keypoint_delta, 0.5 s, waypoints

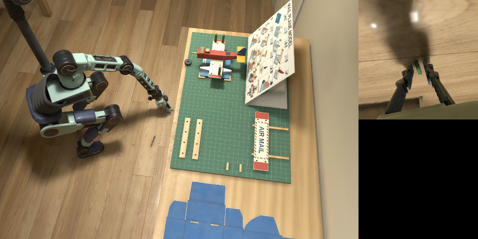R -104 2151 1332, 34 94 3, -7 0 100, 32. Base. Camera 2176, -1 87 50, 100 1 0

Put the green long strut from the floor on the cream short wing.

R500500500498500523501500477
